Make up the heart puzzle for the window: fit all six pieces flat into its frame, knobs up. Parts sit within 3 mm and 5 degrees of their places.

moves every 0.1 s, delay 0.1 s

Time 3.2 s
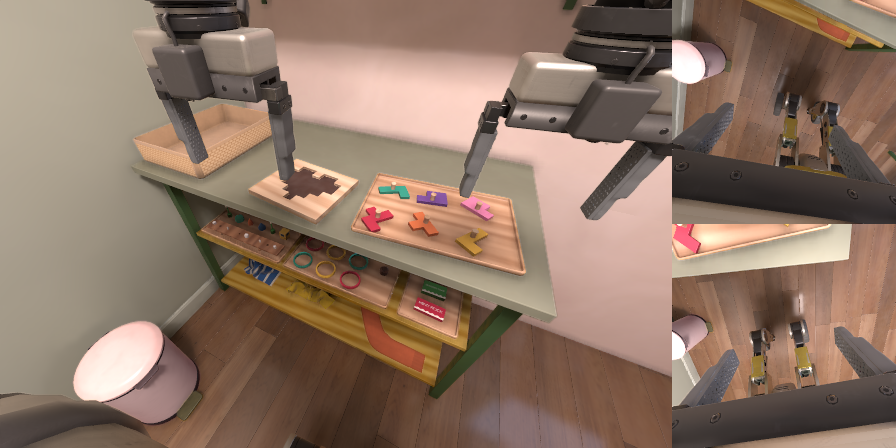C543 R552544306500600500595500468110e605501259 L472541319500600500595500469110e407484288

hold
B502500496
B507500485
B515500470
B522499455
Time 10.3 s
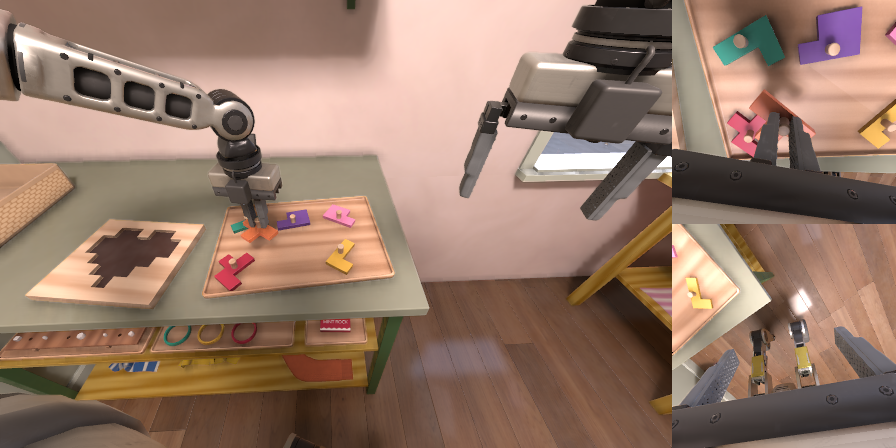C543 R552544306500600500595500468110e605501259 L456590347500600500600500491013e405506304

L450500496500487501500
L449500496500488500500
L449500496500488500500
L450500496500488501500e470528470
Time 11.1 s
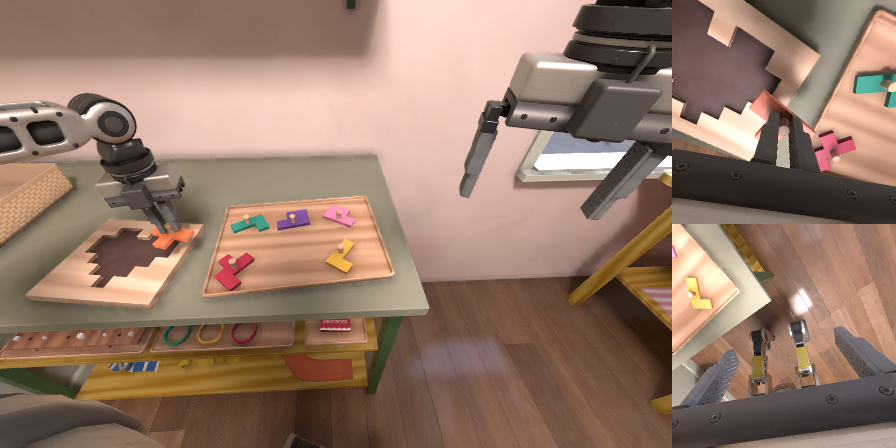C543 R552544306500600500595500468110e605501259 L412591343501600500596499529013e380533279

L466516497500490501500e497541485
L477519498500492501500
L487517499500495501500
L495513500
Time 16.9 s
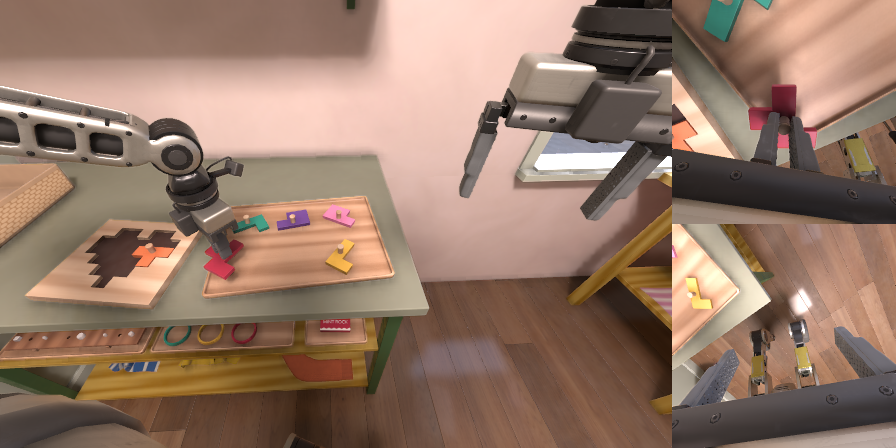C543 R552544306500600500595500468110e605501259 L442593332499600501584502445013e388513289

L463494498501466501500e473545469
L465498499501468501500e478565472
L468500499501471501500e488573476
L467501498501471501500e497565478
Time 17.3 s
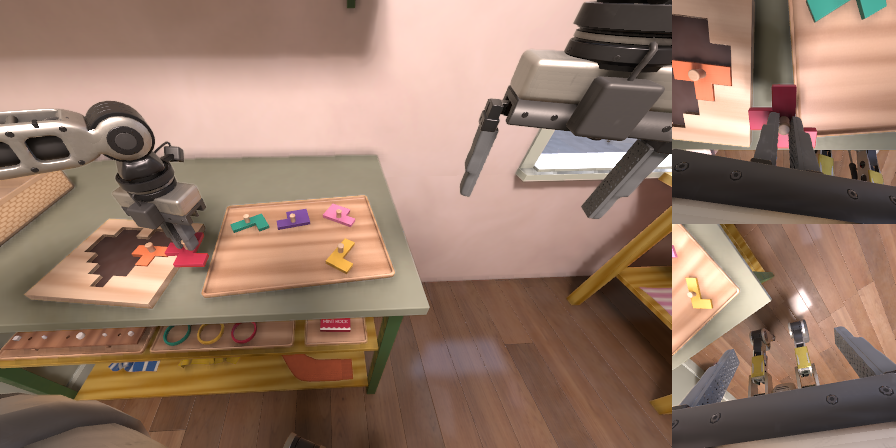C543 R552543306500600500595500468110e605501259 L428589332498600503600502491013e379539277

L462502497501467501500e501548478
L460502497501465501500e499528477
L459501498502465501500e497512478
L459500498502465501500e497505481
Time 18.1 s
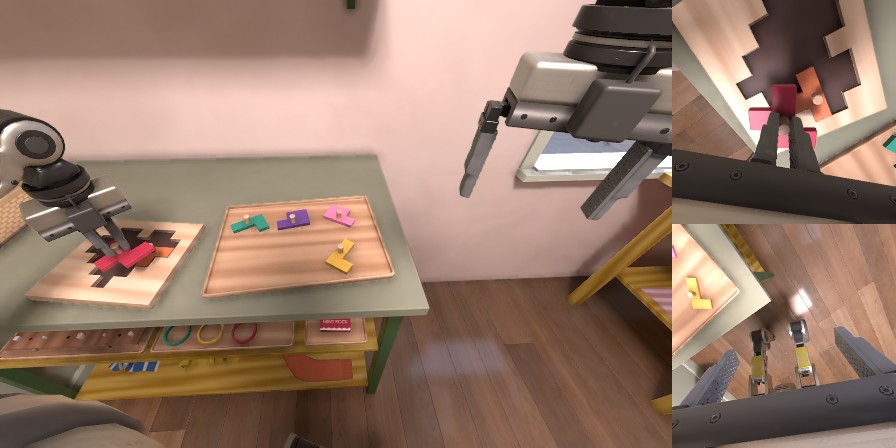C543 R552544306500600500595500468110e605501259 L395591330495600504559500580013e378555260

L480516500502474500500
L489516500502483500500
L496513500502493501500
L499508500
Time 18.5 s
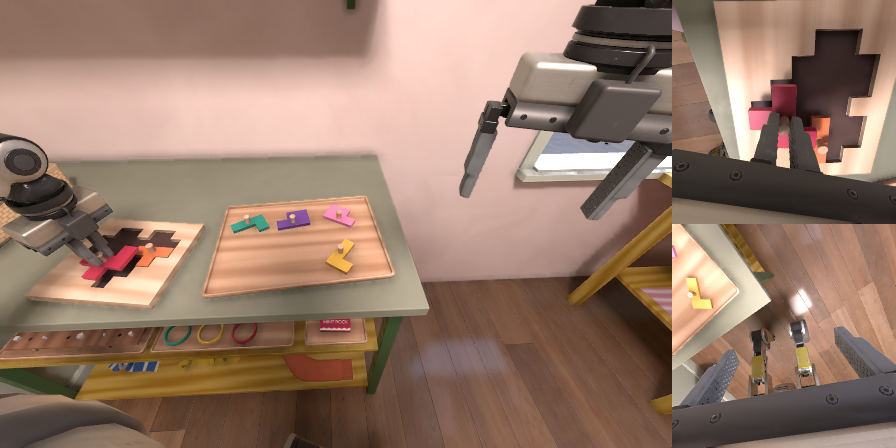C543 R552544306500600500595500468110e605501259 L388598330493600506530497595013e379559257

L500503500
hold
hold
L500503500
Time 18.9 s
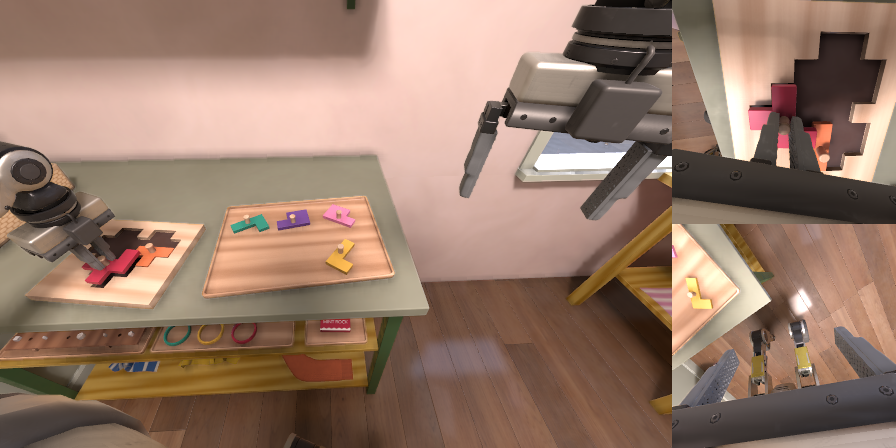C543 R552544306500600500595500468110e605501259 L387599330492600506530496595013e379559257

L500505500
L500505500
L500503499
L501501499
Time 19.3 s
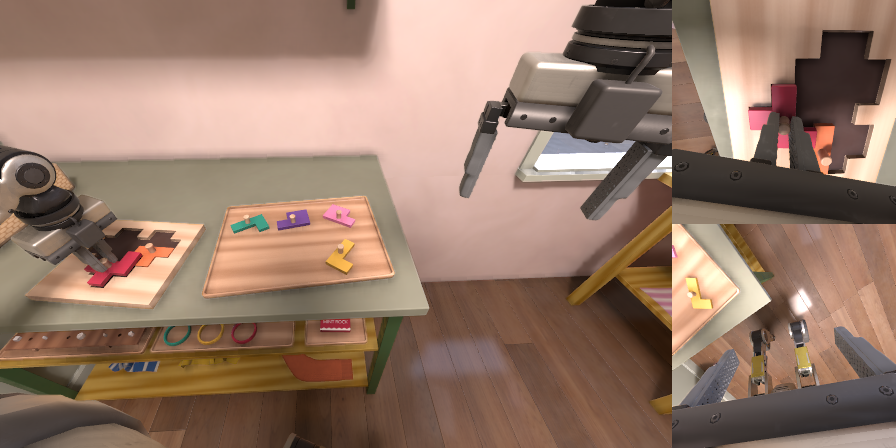C543 R552544306500600500595500468110e605501259 L387601329493600506530496595013e379560256

L502501499
L501503499498500497500
L500504500496500495500
L499505500495500495500
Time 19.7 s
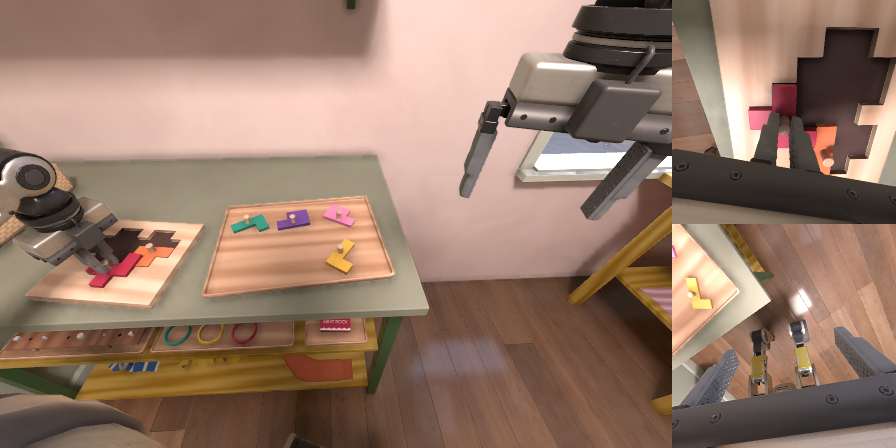C543 R552544306500600500595500468110e605501259 L388602329496600503530498595013e379559257

L499506501497500496500
hold
hold
L500501500500500500500
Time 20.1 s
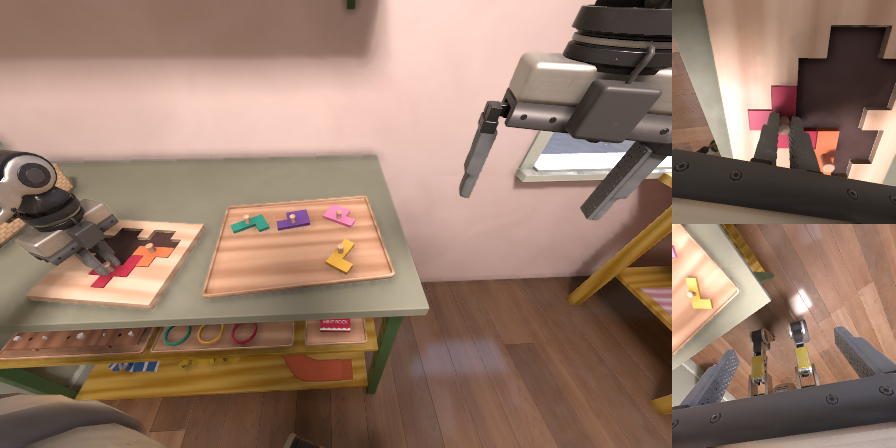C543 R552544306500600500595500468110e605501259 L387604330500600501530500595013e379559258

hold
L500501500500500500514
hold
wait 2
L500498500
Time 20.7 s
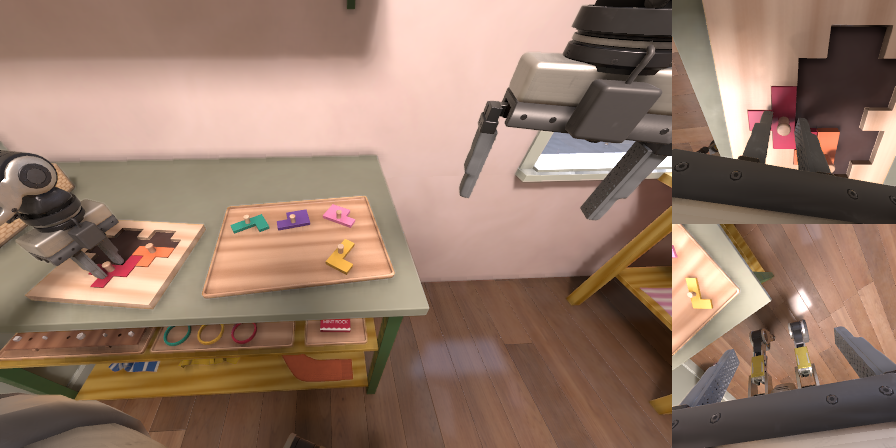C543 R552544306500600500595500468110e605501259 L387604329500600500530500595027e379559258

L500491500
L502482501
L511477501500501500500e497489506
L523477502499502500500e497488510
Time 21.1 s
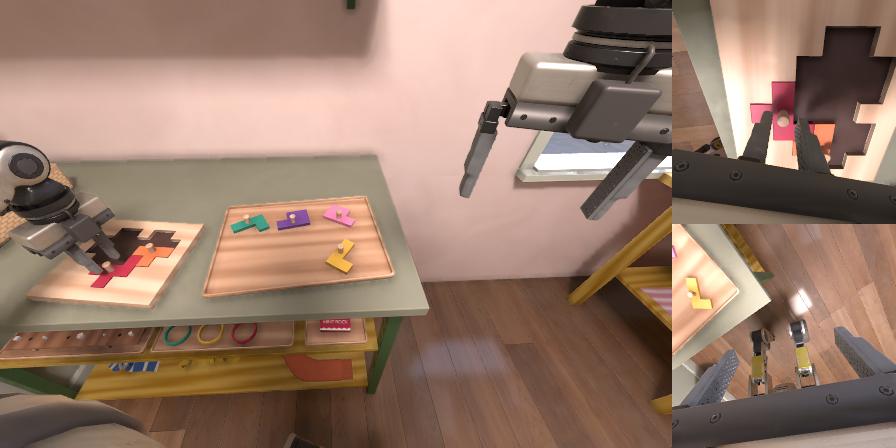C543 R552544306500600500595500468110e605501259 L389598330500600501530499595027e378557259

L537484504499503500500e499488516
L544492506500504500500
L529497503e501495512
L510500501e503508505
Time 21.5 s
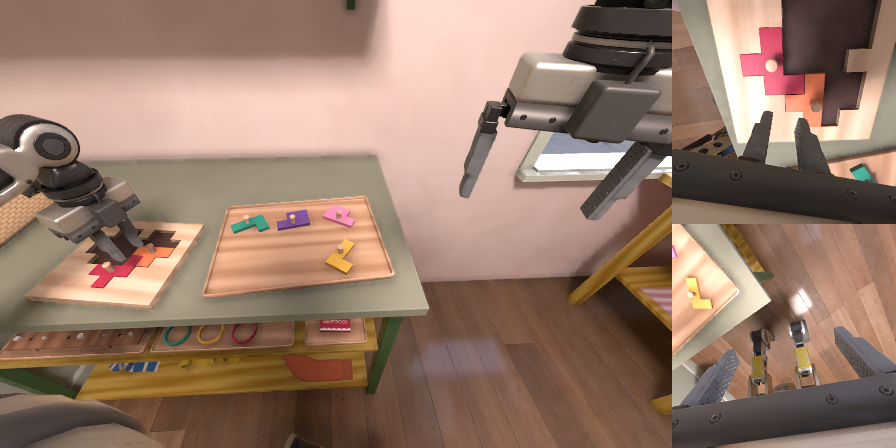C543 R552544306500600500595500468110e605501259 L404593331499600500535500594027e378552266

L501501500e505515502
Le506516502
Le507517502
L512500502500501500507e508515508
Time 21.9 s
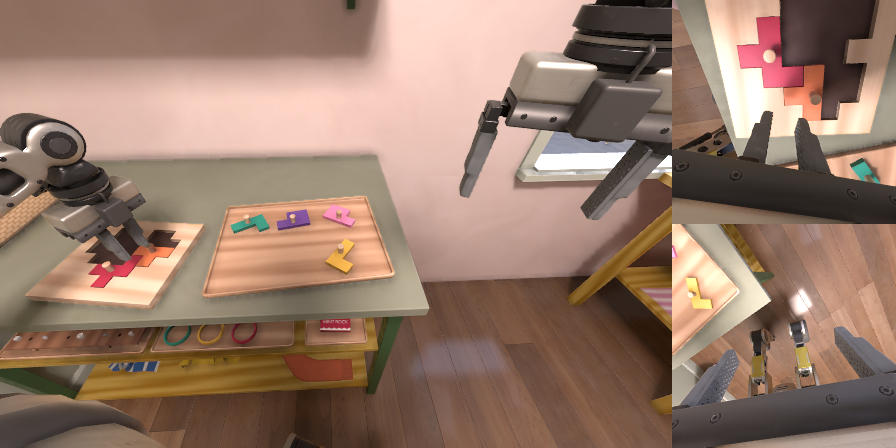C543 R552544306500600500595500468110e605501259 L405593331500600500534500594027e381559267

L534500505500503500500e505501517
L547500506500504500500
L546500505500504500500
L543500504500503499500
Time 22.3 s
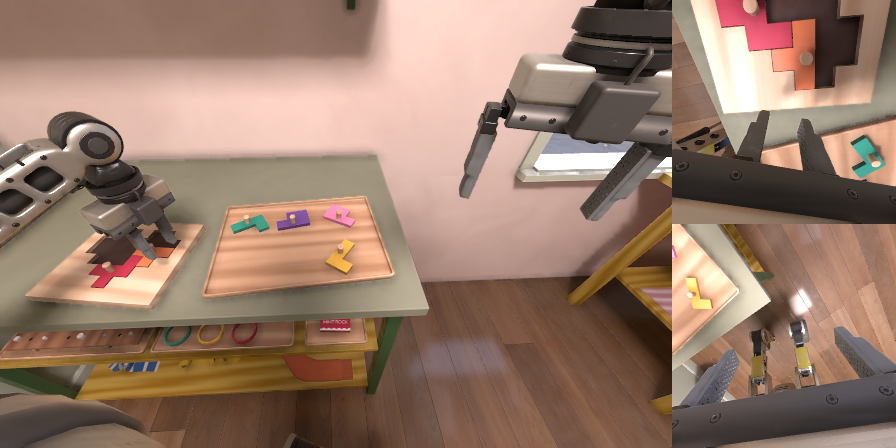C543 R552544306500600500595500468110e605501259 L421593333499600500539500592034e382556276

L540500504500503499500
L539500505500503499500
L542500505500503499500e524521528
L547500505500503500500e531523532
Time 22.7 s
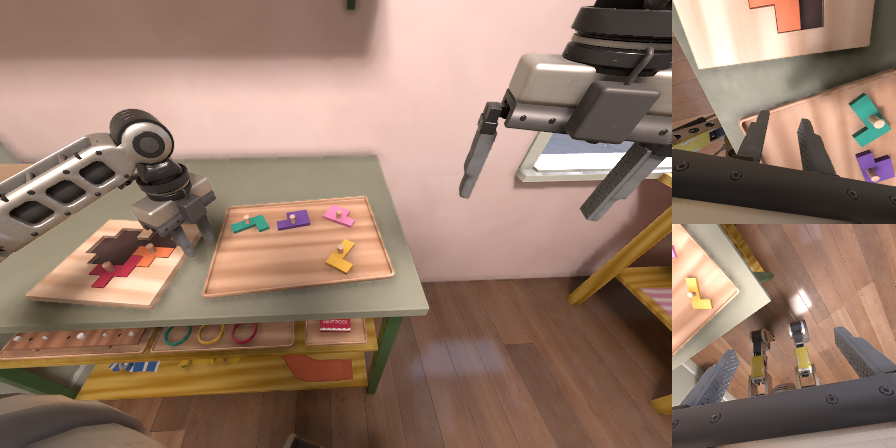C543 R552544306500600500595500468110e605501259 L439593335500600500543500590034e390560288

L551500506500504500500
L553500507500504499500e540518532
L553500506501504499500e538507530
L552500506501504500500e537501529
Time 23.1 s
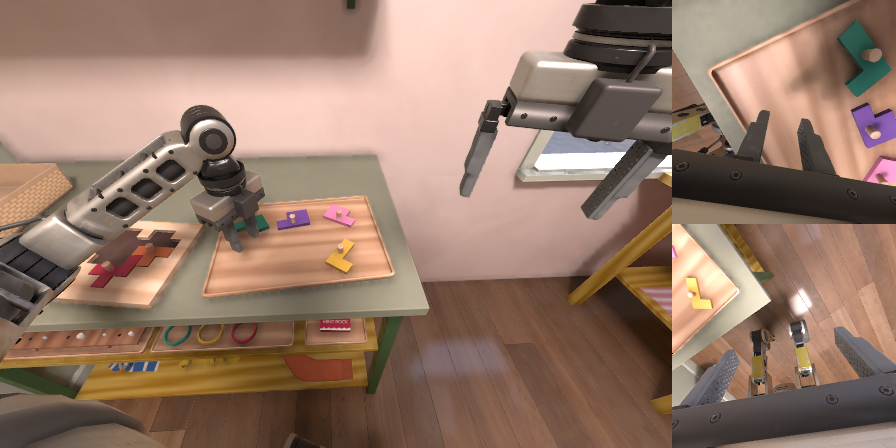C543 R552544306500600500595500468110e605501259 L462593338500600500548500587034e406567302

L552500506500505500500e539500527
L553500506500505499500e542499524
L552500506500504499500e543499520
L550500505500504499500e543499516
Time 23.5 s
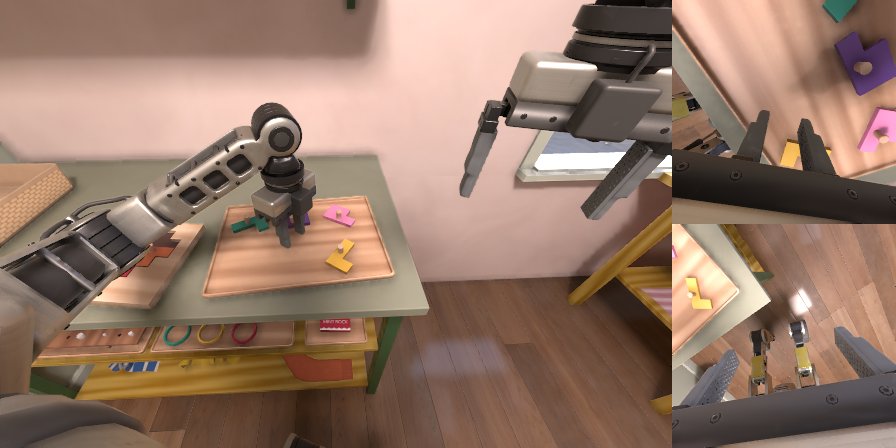C543 R552544306500600500595500468110e605501259 L485593340500600500554500584034e425567313

L545502505500504500500e536493514
L537506504501503500500e525487513
L527508503501502499500e514487509
L516509502500501499500e507492505
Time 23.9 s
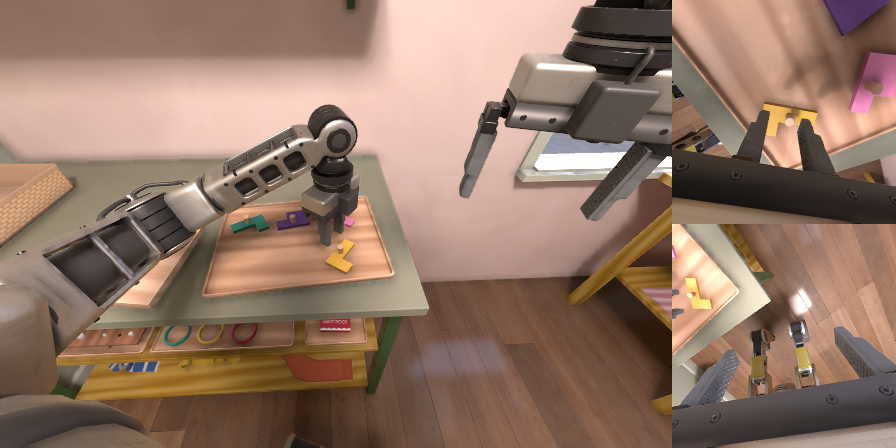C543 R552544306500600500595500468110e605501259 L501595342499600500558500581034e437562318

L508509501e503496502
hold
hold
hold
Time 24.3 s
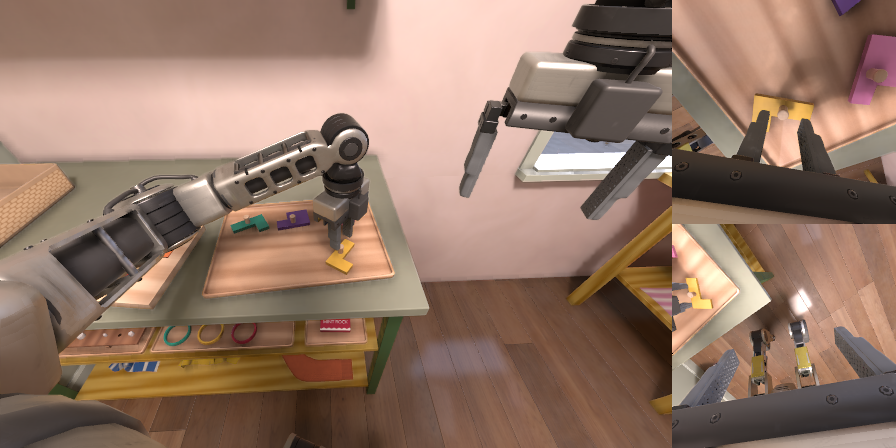C543 R552544306500600500595500468110e605501259 L503597342500600500558500581034e438561318

hold
L499507500e497498500
L499514500e494497500
L500516500e496499500
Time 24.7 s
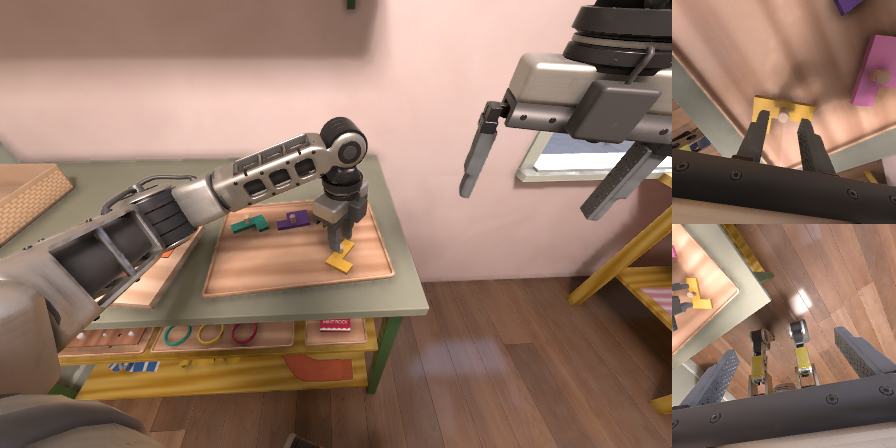C543 R552544306500600500595500468110e605502259 L503601342500600500558500581034e437561318

L500514500
L500509500
L499505500500500500476
L500502500
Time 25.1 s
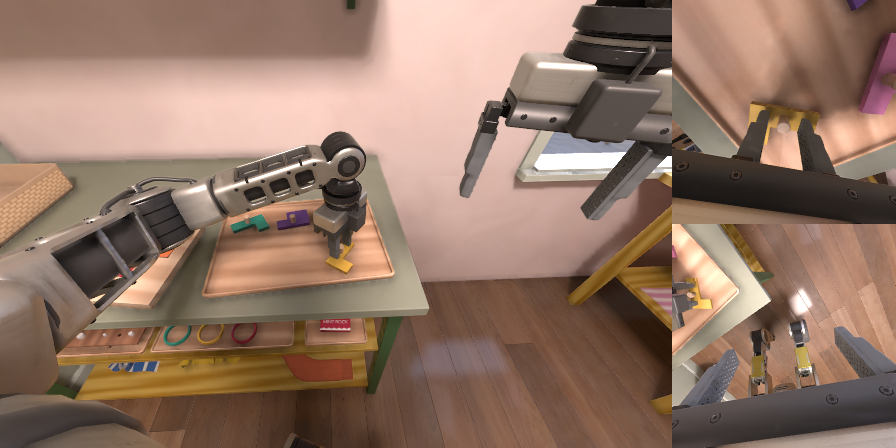C543 R552544306500600500595500468110e605501259 L503605342500600500558500581016e436562318

L500501500
hold
L500499500
L500492500
L499482500500501500500
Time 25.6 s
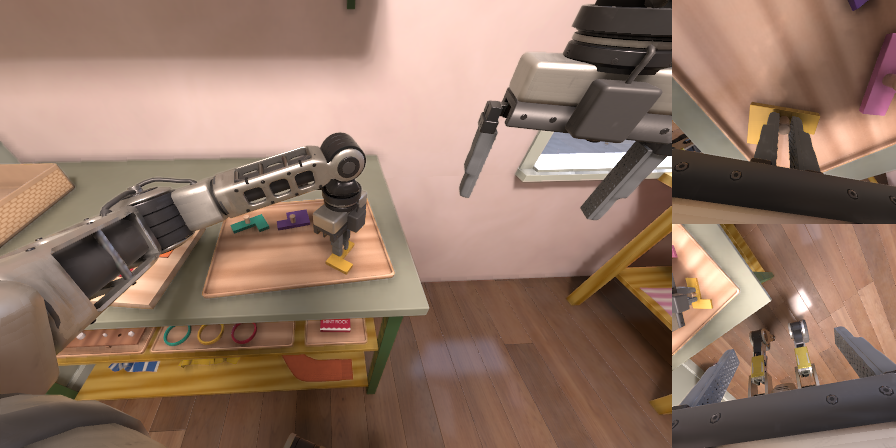C543 R552544306500600500595500468110e605501259 L503604342500600500558500581013e436561318

L492474500500508500500e492480506
L483470501500516500500e483472506
L469475502500524501500e470471501
L457484503500529501500e461477494
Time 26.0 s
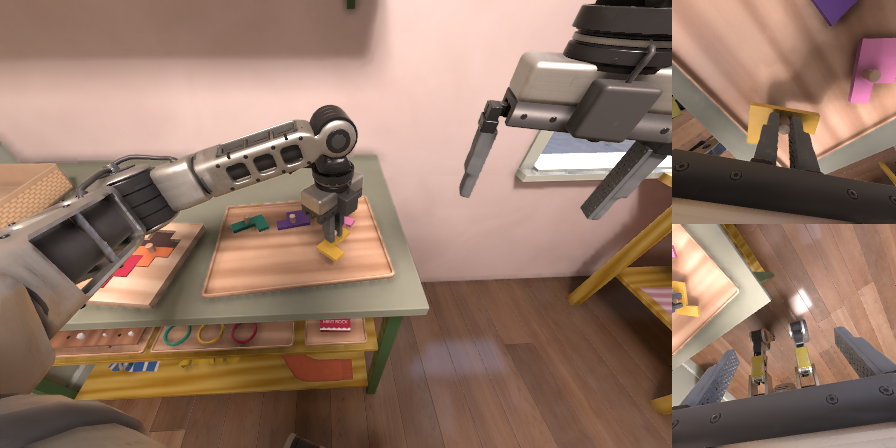C543 R552544306500600500595500468110e605501259 L495592343499600501575500566013e428551320

L450492503499530501500
L448497503499531501500
L448500503499532500500
L448501503499532501500
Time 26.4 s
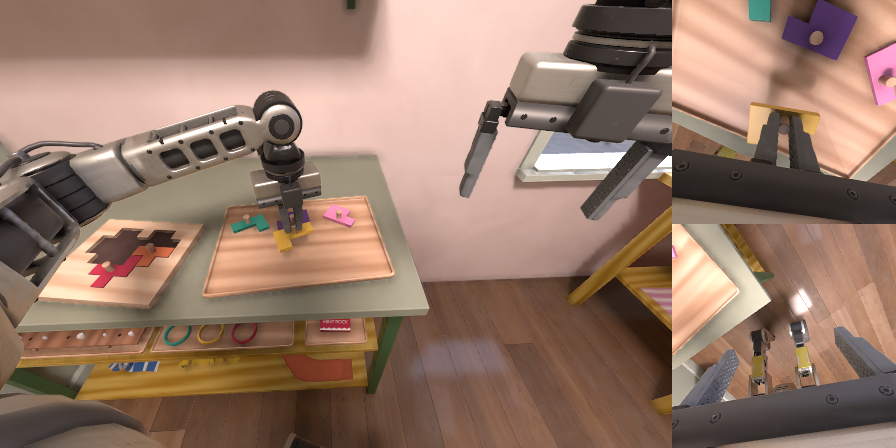C543 R552544306500600500595500468110e605501259 L473590344499600500597501525013e410547312

L448500503500531501500
L448499503500531501500
L448500503499531501500
L448501503499532501500
